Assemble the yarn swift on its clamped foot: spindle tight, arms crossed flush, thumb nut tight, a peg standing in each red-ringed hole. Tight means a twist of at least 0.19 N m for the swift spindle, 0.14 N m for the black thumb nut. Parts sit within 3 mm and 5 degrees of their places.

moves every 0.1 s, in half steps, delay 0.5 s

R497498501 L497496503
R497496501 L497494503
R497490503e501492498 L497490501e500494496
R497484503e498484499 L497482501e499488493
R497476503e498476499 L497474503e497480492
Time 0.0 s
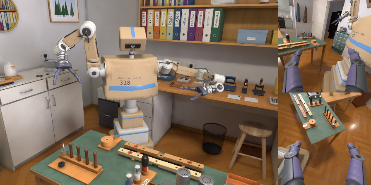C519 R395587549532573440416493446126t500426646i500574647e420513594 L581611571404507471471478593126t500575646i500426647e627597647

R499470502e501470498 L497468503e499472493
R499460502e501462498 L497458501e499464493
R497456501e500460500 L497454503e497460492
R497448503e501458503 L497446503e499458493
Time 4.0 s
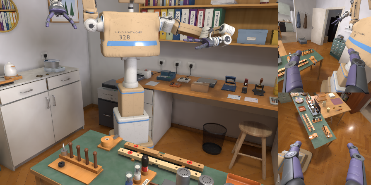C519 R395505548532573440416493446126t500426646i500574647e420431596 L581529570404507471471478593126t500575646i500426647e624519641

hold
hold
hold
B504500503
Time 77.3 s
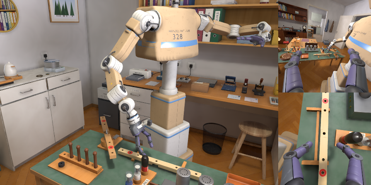C519 R514646463543587478455500411067t500458646i500541646e466556522 L671527572427507432433478571126t500575646i500426647e679516654

R505526498t500505500i500495500
R503512499t500505500i500495500
Rt500505500i500495500
Rt500505500i500495500
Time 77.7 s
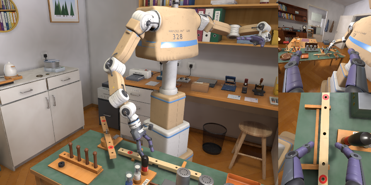C519 R516652462543587478455500411056t500463646i500536647e471559520 L671527572427507432433478571126t500575646i500426647e679516654

Rt500505500i500495500
Rt500505500i500495500
Rt500505500i500495500
Rt500505500i500495500
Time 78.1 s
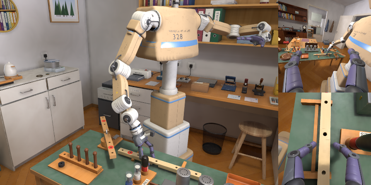C519 R518659461543587478455500411044t500470646i500531647e477560516 L671527572427507432433478571126t500575646i500426647e679516654

Rt500505500i500495500
Rt500501500i500498500
Rt500511496i500483494
R497494501t500522490i500468485
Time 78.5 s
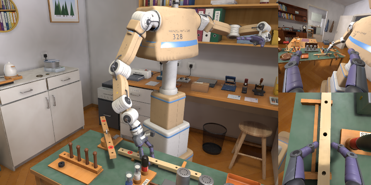C519 R518659461543587478455500411031t500477646i500524647e477561516 L671527572427507432433478571126t500575646i500426647e679516654

R497480501t500529485i500460477
R498464499
R497446501t500528486i500460477
R497438503500504500500
R489442506499514497500t500527487
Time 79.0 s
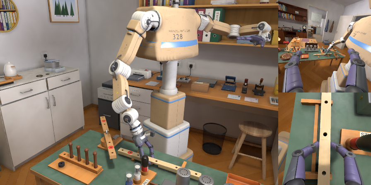C519 R518659461543587478455500411025t500479646i500521647e477560517 L671527572427507432433478571126t500575646i500426647e679516654

R481454509499524497500
R475456514499534497500
R470454516501542498500
R465454516498546499500e478494564
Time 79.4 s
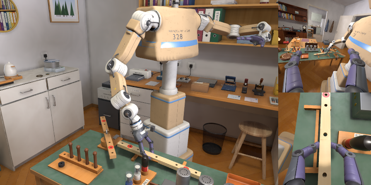C519 R518649461542588477453500412023t500481645i500521646e470558521 L671527572427507432433478571126t500575646i500426647e679516654

R465456518498548499500
R464462520499550497500
R462470519498550499500
R461480521498550499500
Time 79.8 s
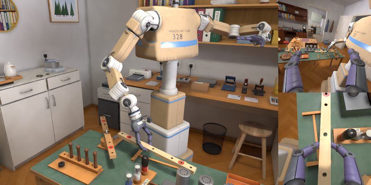C519 R513639464537587468434500425023t500481645i500521646e463557533 L671527572427507432433478571126t500575646i500426647e679516654

R460488523498548499500
R460492523498548499500
R460494523497550501500
R462496525497550501500e530506547
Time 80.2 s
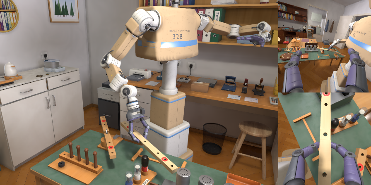C519 R504631467523587456411500454023t500481645i500521646e462557547 L671527572427507432433478571126t500575646i500426647e679516654

R461498527498550499500
R459498526498548499500
R460498529499548502500
R459500531499550502500
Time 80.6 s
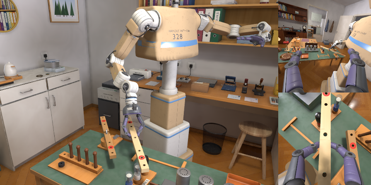C519 R496630472506586450401500489023t500481645i500521646e467558560 L671527572427507432433478571126t500575646i500426647e679516654

R461498532497550501500e528510511
R460498533497550501500e524510504
R460500533499548502500
R461502536499550502500
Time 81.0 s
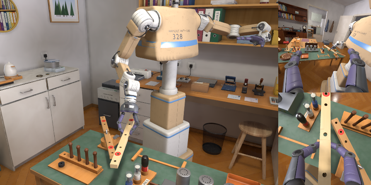C519 R488629477490586450402501522023t500481645i500521646e472559567 L671527572427507432433478571126t500575646i500426647e679516654

R463502537499550502500
R465502538500550504500
R468502536500548504500
R472504536499546502500
